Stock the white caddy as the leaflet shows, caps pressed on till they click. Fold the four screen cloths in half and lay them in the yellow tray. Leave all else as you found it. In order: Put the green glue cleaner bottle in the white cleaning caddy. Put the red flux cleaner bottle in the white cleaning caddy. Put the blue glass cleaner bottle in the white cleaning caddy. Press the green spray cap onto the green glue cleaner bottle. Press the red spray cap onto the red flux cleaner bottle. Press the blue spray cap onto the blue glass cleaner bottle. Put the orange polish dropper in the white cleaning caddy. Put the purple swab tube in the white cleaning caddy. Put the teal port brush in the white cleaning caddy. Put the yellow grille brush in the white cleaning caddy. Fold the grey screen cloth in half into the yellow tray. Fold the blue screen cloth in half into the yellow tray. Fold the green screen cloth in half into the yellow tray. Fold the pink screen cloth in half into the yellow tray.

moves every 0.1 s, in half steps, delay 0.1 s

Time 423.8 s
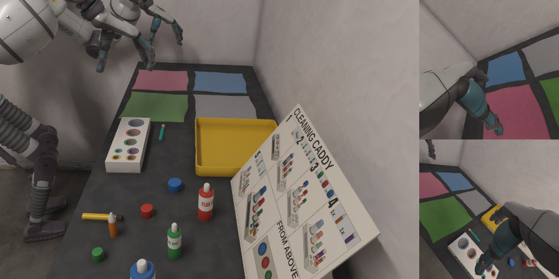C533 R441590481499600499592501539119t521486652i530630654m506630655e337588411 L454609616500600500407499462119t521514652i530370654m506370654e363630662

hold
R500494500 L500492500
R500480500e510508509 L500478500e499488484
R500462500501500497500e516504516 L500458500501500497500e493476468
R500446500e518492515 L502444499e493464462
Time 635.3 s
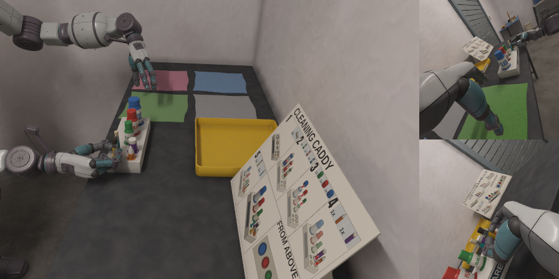C533 R440642442574500567567506426003t525540633i527572635m509556578e271640407 L440632544514596478450526582119t521514652i530370654m506370654e313602594

hold
R500498500t500502499i500498499
Rt501500500i500499500
Rt500499500i500501500
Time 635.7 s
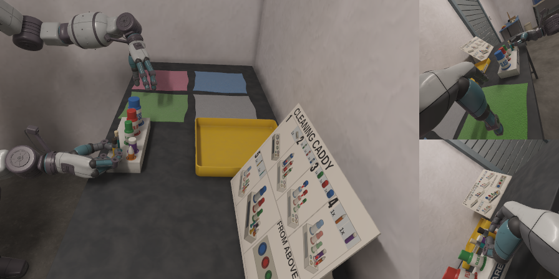C533 R439641442574500567567506426003t525540633i527572635m509556578e271640407 L440632544514596478450526582119t521514652i530370654m506370654e313602594

R500498500t500499500
Rt500499500i500501500
Rt500499500i500501500
Rt500495500i499506499m500500501
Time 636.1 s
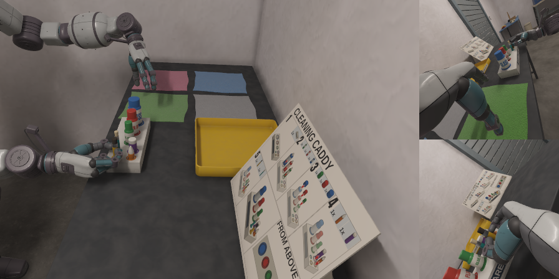C533 R439641442574500567567506426005t525539633i527573635m509556578e271640407 L440632544514596478450526582119t521514652i530370654m506370654e313602594

Rt500494500i499508500m500499507
Rt499496500m500498509
Rt499500500m500499509
Rm500500507
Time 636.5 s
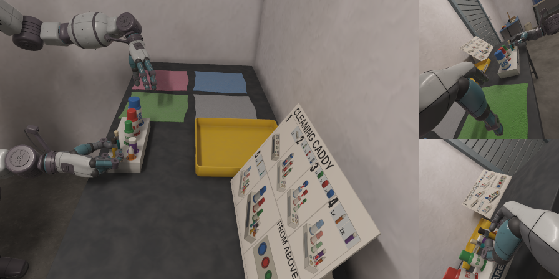C533 R439641442574500567567506426013t525533633i526581635m509554585e271640407 L440632544514596478450526582119t521514652i530370654m506370654e313602594

R499500496t500501500m500501505 L500498500t500499500i500501500m500502500
R487496487 L502490499500496500500t500495501i500505501m500505500
R475490477498500501500 L503482497501492502500t500492501i500508501m500508500
R469474471494498502500m500500501 L504470494501488504500t500490501i500509501m500510500
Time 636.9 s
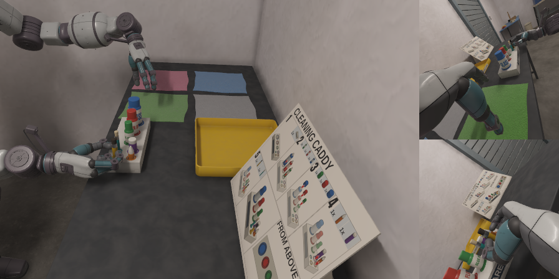C533 R439641441574500567567506426013t524535633i526581635m509554592e270640406 L441631544514596478449526582119t522511652i530373654m506372654e313601594

R469456472491496503500 L508462493501486504500t500490500i500510500m500511500
R481438481485492505500 L511460494503484503500t500490500i500510500m500511500
R490426491481490507500e543470348 L509464495503484503500t500490500i500510500m500511500
R497418497477488508500e556464362 L509462495501484502500t500489500i500510500m500510500
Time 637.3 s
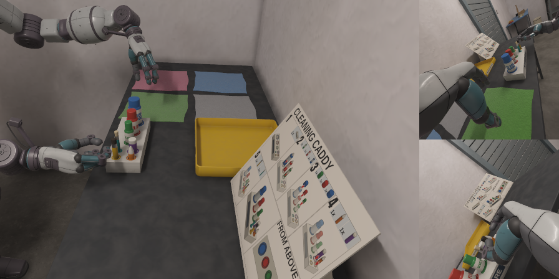C533 R433632436573507568568503427013t524535633i526581635m509554593e269637382 L442624543513597481440524577092t522498653i530386655m506386654e314599596

R496418499478488510500e569456364 L509462495501486502500t500489500i500510500m500510500
R497420499478488510500e582446364 L509462495501486504500t500489500i500510500m500511500
R503426497475488508500e589438378 L510462492501484504500t500490500i500510500m500511500
R515442501475486508500 L513466489501484504500t500499500i500501500m500501500
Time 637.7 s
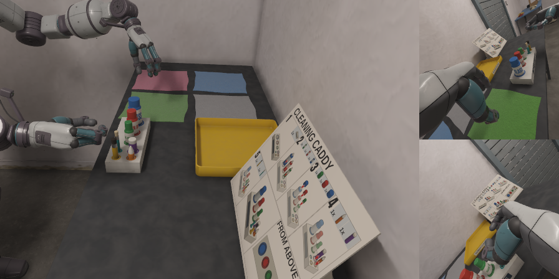C533 R432616435567522571574496433013t524535633i526581635m509554593e283628354 L444616543513598483431521570066t522485653i530399655m506399654e316597597

R525462506476486510500 L516472486503484503500t500489499i500507499m500503499
R533480510474486511500 L521480480503484503500t500501500i500503500m500503500
R540486512474488511500 L524484477501484504500t500498500
R542490511474488511500 L527488474501484504500t500494500i500504500m500502500
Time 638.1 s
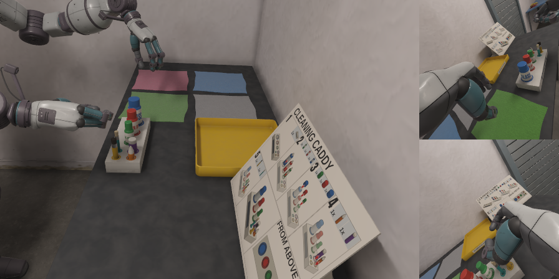C533 R436608436558539572580490441013t524535633i526581635m509554593e302616337 L447610540512598487423518561050t522477653i530407654m506405654e320596596

R542490511474488511500e592444466 L528492471503484501500t501482497i500511498m500504499
R540490512474486511500 L529494469503484501500t499500500i500499500m499500500
R542490511474486511500 L529494469501484504500t499506501m500499501
R542490511474488511500 L529492469501484504500i500494501m500498501
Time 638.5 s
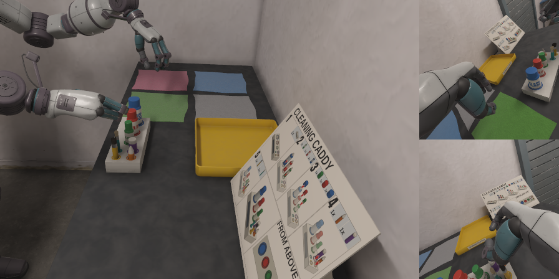C533 R444607439548556567586486450013t524535633i526581635m509554593e321606331 L453608534511599489416515552036t522468652i530413654m506409654e327597592

R541490513474488511500 L530494471503484503500
R539490514474486511500 L530496471503484501500
R541490513474486509500 L530494471503484501500
R541490513474488509500e572454511 L529494469501484504500
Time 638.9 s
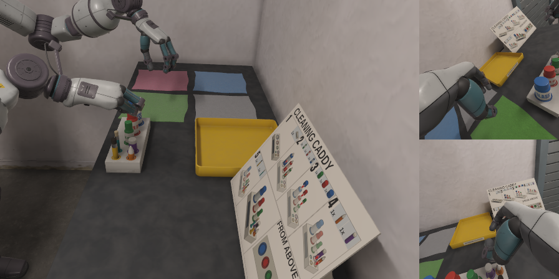C533 R454606441536573558592484463013t524535633i526581635m509554593e341595332 L460607526509599492409511540049t521476653i530407655m506407655e337598584

R541492513474488511500 L529494469501484504500
R543490513474488511500 L529494469503484503500
R541494515474488511500 L528496471503484503500
R541490515475488508500 L529494469503484501500
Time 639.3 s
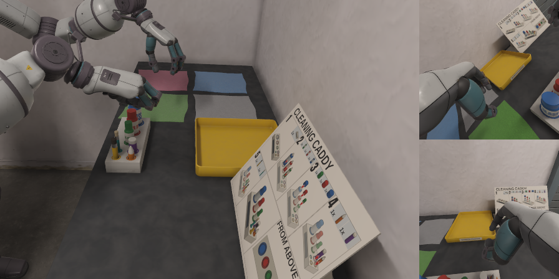C533 R462605444526585546595485474013t524535633i526581635m509554593e355586337 L467605520506600494405508529049t521476653i530407655m506407655e345598576

R541492515475488508500 L529494469503484501500
R541492513474488511500 L529494469503484503500
R541492515474488511500 L529492469503484503500
R541492515474490509500e558458539 L530494471501484504500
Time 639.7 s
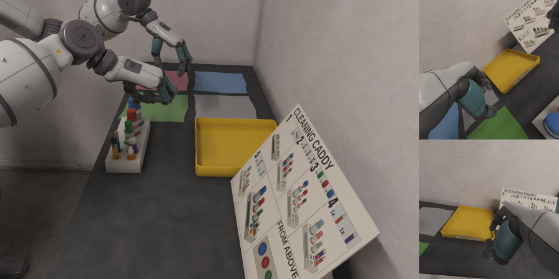C533 R471604446515594531598489486013t524535633i526581635m509554593e367579345 L473604514504600497402505518049t521476653i530407655m506407655e353597568

R539494516474490509500 L530496471501484504500
R539492516475488508500 L529494469503484503500
R541492515476488510500 L530492471503486501500
R536494513478490510500 L526494472503486501500
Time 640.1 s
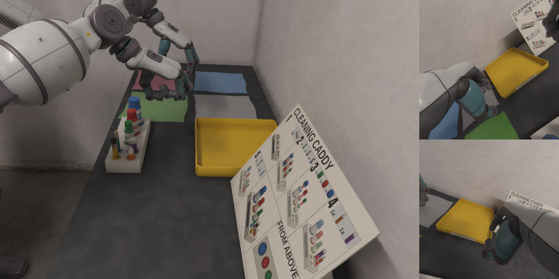C533 R478603449508598516600493495013t524535633i526581635m509554593e376573352 L478603508502600498400502507049t521476653i530407655m506407655e359596561

R530494513481492507500 L522496478503488501500
R522498509484494503500 L517496481503492501500
R517496507489494504500 L511496488501494502500
L506498492
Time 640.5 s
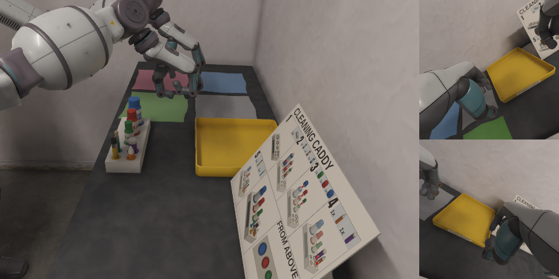C533 R485602450501600501600499502013t524535633i526581635m509554593e385566362 L483602503500600500400500499049t521476653i530407655m506407655e365593554

hold
hold
hold
hold
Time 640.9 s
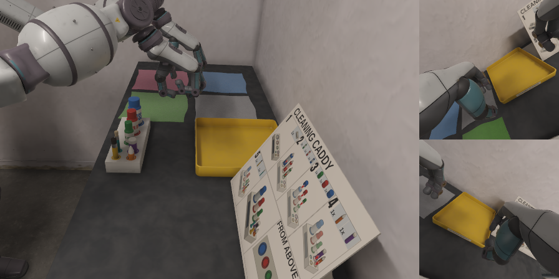C533 R485602451500600500600500504013t524535633i526581635m509554593e385565362 L484602502500600500400500498049t521476653i530407655m506407655e366593553

Rt500497504i499505506m500500504
Rt500486514i499518516m499501521
Rt500470519i501535518m497525547
Rt501460514i503539510m497565554
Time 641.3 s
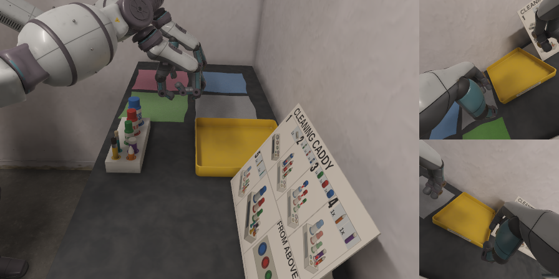C533 R485602451500600500600500504029t524525644i524595648m508554608e385566362 L484602502500600500400500498049t521476653i530407655m506407655e365593553

Rt500471505i505524502m499564535
Rt497483499m500542511
Rt497492498i502504499m500521500
Rm500511500
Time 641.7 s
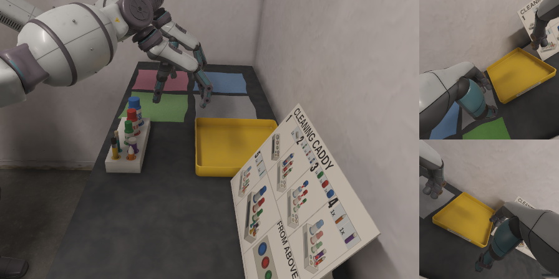C533 R485602451500600500600500504115t523489653i529627654m506621655e385566362 L484602502500600500400500498049t521476653i530407655m506407655e365593553

hold
hold
Le497514480
Le496528457
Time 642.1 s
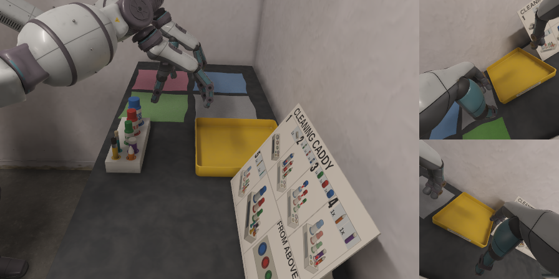C533 R485602451500600500600500503119t522486652i530630653m506630655e385566362 L484602502500600500400500498049t521476653i530407655m506407655e365593553

Le493534443
Le494532439
Le495530436
L500500500502498499500e495528436
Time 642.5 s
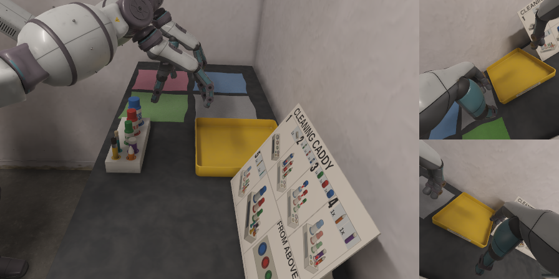C533 R485602451500600500600500503119t522486652i530630653m506630655e385565362 L484602502500600499400500498049t521476653i530407655m506407655e364600543

Le496518453
L500500500
hold
hold
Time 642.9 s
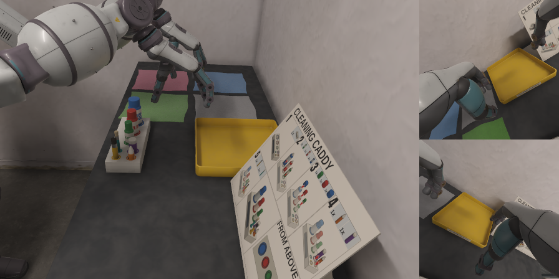C533 R485602451500600500600500503119t522486652i530630653m506630655e385565362 L484602502500600499400500497049t521476653i530407655m506407655e363604533

hold
hold
B500501500
B502503500
B504508500
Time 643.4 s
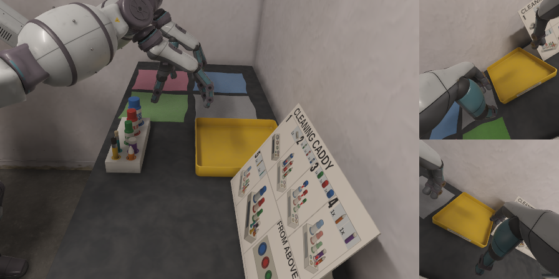C533 R485602451500600500600500504119t522486652i530630653m506630655e385566363 L484602502500600500400500497049t521476653i530407655m506407655e364604534

B507512500
B510517500
B512521500
B513524500
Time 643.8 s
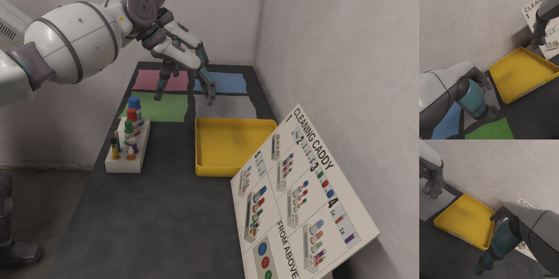C533 R488602456500600501600500504119t522486652i530630653m506630655e389566369 L487602508500600500400500497049t521476653i530407655m506407655e367604541

B515527500
B517531501
B519534501
B520535500
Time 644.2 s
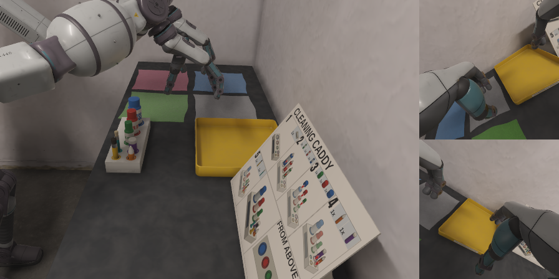C533 R493602467500600501600500504119t522486652i530630653m506630655e394566379 L492602518500600500400500497049t521476653i530407655m506407655e372604550

B521537500
B521538500
B521538500
B521538500
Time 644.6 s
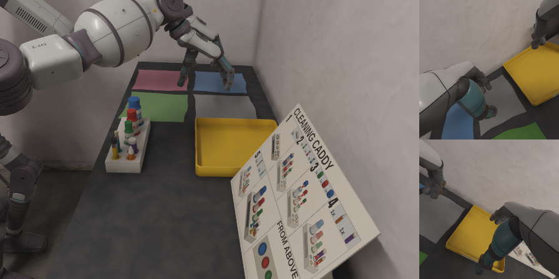C533 R502602483500600500600500504119t522486652i530630653m506630655e402566395 L500602535500600500400500497049t521476653i530407655m506407655e380604566

R500500500 B522539501
B521538501
B520536500
B519534500
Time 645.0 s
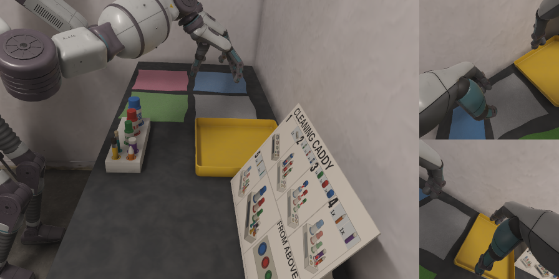C533 R510602501500600500600500504119t522486652i530630653m506630655e410566412 L509602552500600500400500497049t521476653i530407655m506407655e388604583

B518532500
B516529500
B515526500
B513523501
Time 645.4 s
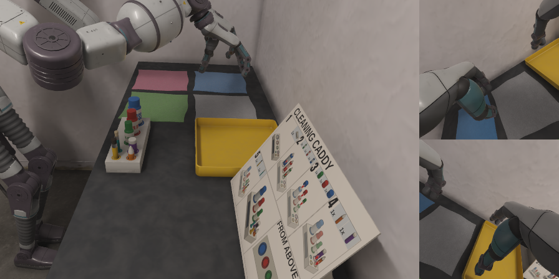C533 R517602515500600500600500504119t522486652i530630653m506630655e418566426 L516602566500600500400500497049t521476653i530407655m506407655e395604597

B510519501
B508515500
B506510500
B503506500
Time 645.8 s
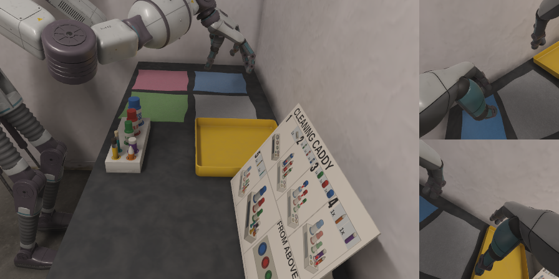C533 R522602524500600500600500504119t522486652i530630653m506630655e422566434 L520602575500600500400500497049t521476653i530407655m506407655e400604606

hold
hold
hold
hold
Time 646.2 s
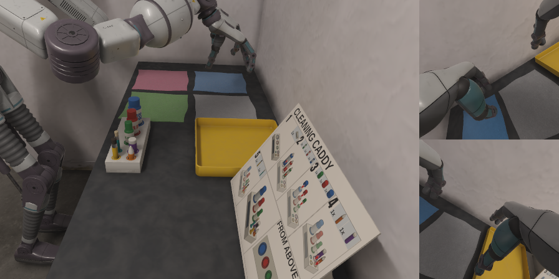C533 R522602525500600500600500504119t522486652i530630653m506630655e423566436 L521602576500600500400500497049t521476653i530407655m506407655e400604607

hold
R503510501t500501501i500499501m500499500 L502510499t501500500i500501500m500501500e497500510
R502520499t500504501i500495501m500496500 L502520499e494500519
R501532497t500508502i500493501m500492500 L500530500e491502529
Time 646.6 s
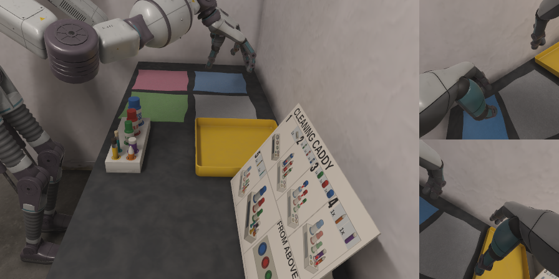C533 R523602525500600500600500504119t522486652i530629654m506630655e423566436 L521603576500600500400500497049t521476653i530407655m506407655e400604608

R502536499t500510502i500491501m500490500 L499538498e488506521
R502540499t500511501i500490500m500490500 L499542498
R502540499500498500500t500509500i500490500m500490500 L501542497500498500500
R503542497i500490500m500489500 L501542497
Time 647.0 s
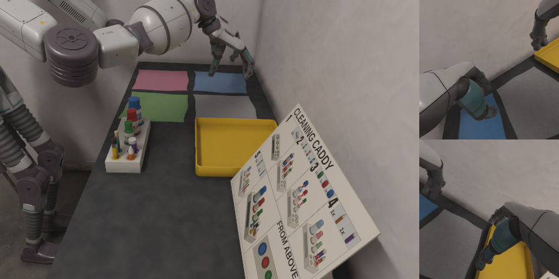C533 R523610525500600500600500504101t522497655i529618655m506619655e421569436 L521610576500600500400500496048t522476653i530408655m506408655e398605612

R503542497t499503498i500490500m500489500 L501540497
R504542499t499506499i500490500m500489500 L501540497
R502542499t500509500i500490500m500489500 L499542498
R502542499t500510500i500489500m500489500 L499542498
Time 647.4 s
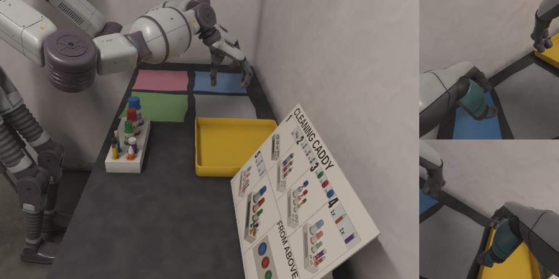C533 R523620524500600500600500505076t521506653i529603655m506603655e419574437 L521620575500600500400500496048t522476653i530408655m506408655e394608611

R502542499t500511500i500494500m500495500e494510500 L501540497
R502542499t500511500i500495500m500495500 L501542497500498500500
R503540497t500504500i500499500m500499500 L499542498
R501542497500498500500t501505500i500493499m500496499 L499542498e489506512
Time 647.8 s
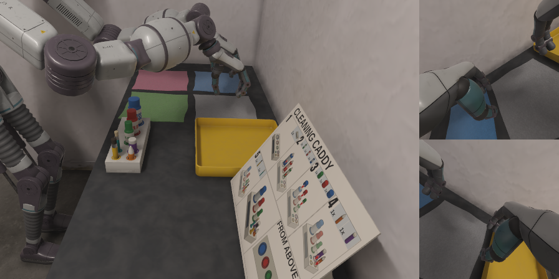C533 R524627524500600500600500505057t521518653i529595655m506595655e419575438 L521627575500600500400500495048t522476653i530408655m506408655e393610610

R503542497t500499500i501498500m500498500 L501540497e492502520
R504540499t500503500 L502540499e495498521
R502542499t500505500i500498500m500499500 L501542497e491502511
R502542499t501516498i500490498m500495499 L501540497e491508503
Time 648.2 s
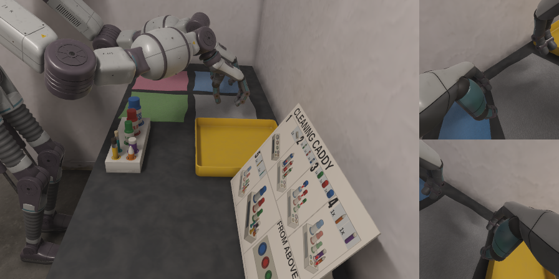C533 R524638523500600500600500506050t521521653i530592655m506592655e417579439 L521638574500600500400500495048t522476653i530408655m506408655e391610613

R503540497t500501500i500501500m499500500 L499540498e490510497
R503536497t499497500m500501500 L499538498500498500500e490510495
R502528499t499494501i500506501 L501530497
R500524500 L499524498
